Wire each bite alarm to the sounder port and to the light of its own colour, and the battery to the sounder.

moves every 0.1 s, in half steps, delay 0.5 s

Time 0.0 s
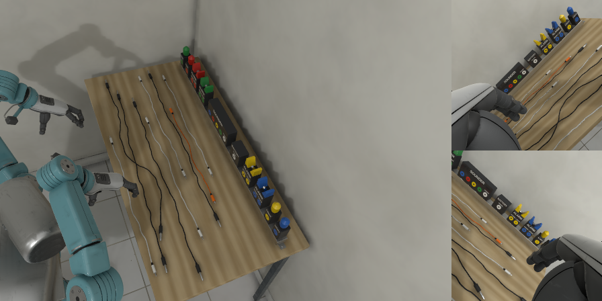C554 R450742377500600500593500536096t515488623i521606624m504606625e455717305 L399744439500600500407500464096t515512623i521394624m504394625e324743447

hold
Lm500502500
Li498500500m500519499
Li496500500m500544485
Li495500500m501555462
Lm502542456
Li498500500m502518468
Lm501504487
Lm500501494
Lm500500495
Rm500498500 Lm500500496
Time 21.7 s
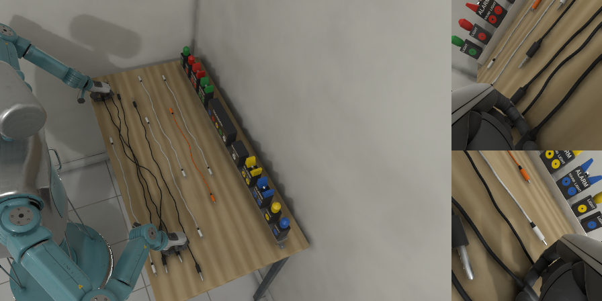C554 R496827370509598481588501547002t517534606i518558608m506545564e449755302 L399827551490598518412500453002t518466606i519442608m506455563e323738534

Rt500497500i500504500 Lt500503500i499496500
Ri499504501 Li499496501
R502496500i499504501 L502498500i499496501
R500482502 L502484500i500496501
R496462508i500503500m500500502 L500468502
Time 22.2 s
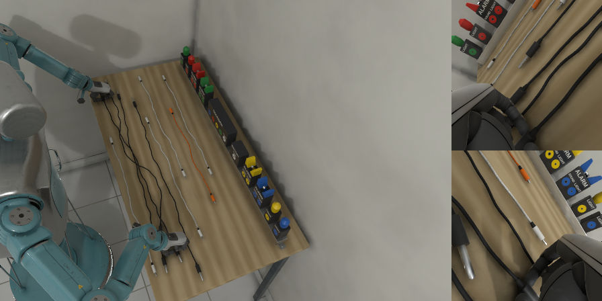C554 R496828370510598481588500547006t518531606i518559607m506545564e449755302 L399828551490598518412500453006t518469606i519441607m506455563e323738534

R486444529i500501500m500499505 L502456508i500499500m500501505
R473436554500502500500m500500506e528484528 L505448516500502500500m500500506
R461434578500506500500m500500506e545486553 L510444525500506500500m500500506
R451436593500508500500t500501500m500500506 L512440533500508500500m500500505
R446438601500506502500 L516440539500508500500m500501505
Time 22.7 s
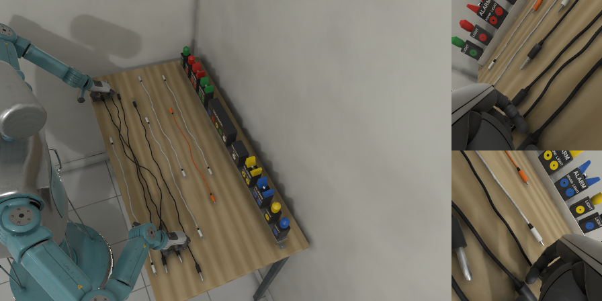C554 R496825371510598481588500547011t518529606i518564608m506545564e449755302 L399825551490598518412500453011t518471606i518435608m506455563e322738534

R446442603500506502500m500500502 L516442541500508500500m500501504
R446446605500508500500m500500501e551490623 L519444543500508500500e500500500
R444450605500508500500e542486634 L517446545500508500500
R444452605498508500500e530476638 L519448547500508500500
R444454607500508500500e516446641 L519448549500508500500
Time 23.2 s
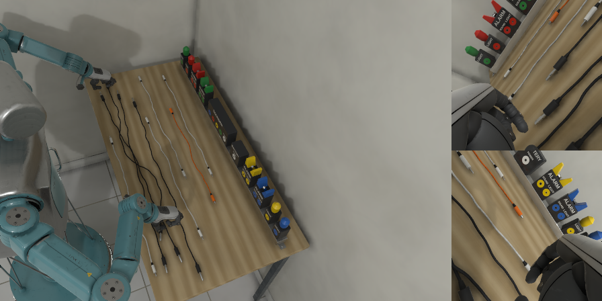C554 R487808389510598481590499543010t518529606i518565608m506544572e457751311 L401811557491598519410500457011t518471606i518435608m506455571e318734531

R442458610500506500500e502414640 L521452551500508498500
R444464605500506500500e486404631 L519458551500506500500
R451474591e476438610 L517468547500504500500
R460484572500502500500e475466584 L516478539502504500500
R475498548e479478555 L511494523502502500500
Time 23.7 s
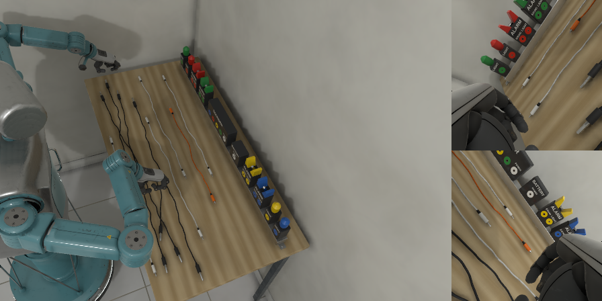C554 R472795416508598480593500537010t518530606i518565608m506544574e469749344 L406796569492598519407499463010t518471606i518435608m506456574e319733532

R486506527e488484529 L505504512
R495506510502500500500e493494514 L500506504
hold
hold
R500500500
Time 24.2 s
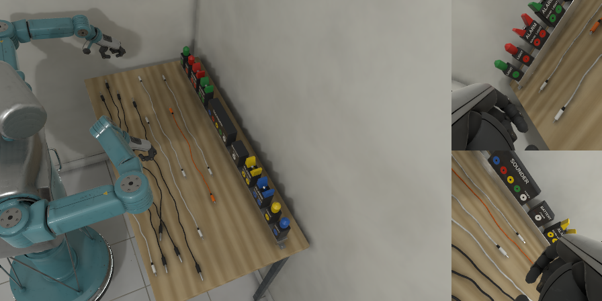C554 R460788440507598480594500533010t518530606i518565608m506544574e466731375 L411788581493598519405500468010t518471606i518435608m506456574e326735535

hold
B506498501
B517495503
B529492506
B540489508
B549487510
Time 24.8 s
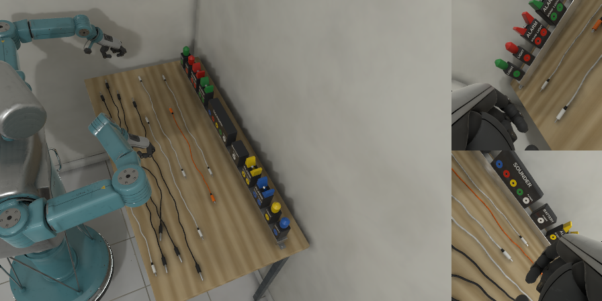C554 R459789442507598480594500533010t518530606i518565608m506544574e464729379 L411789582493598520405500468010t518471606i518435608m506456574e327736536

B556485511
B560484512
B561484512
B560484512
B557485511
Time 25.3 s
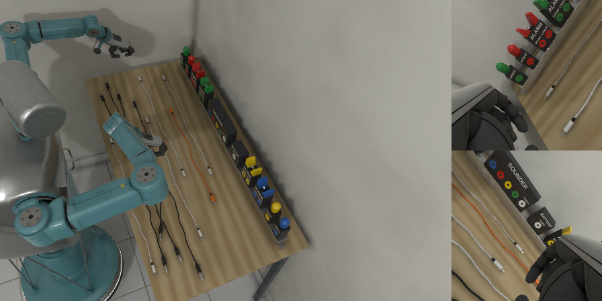C554 R472788445508598480594499535010t518530606i518565608m506544574e476729382 L422789584493598519406500466010t518471606i518435608m506456574e336736536

B552487510
B544488509
B535491507
B524494505
B511497502
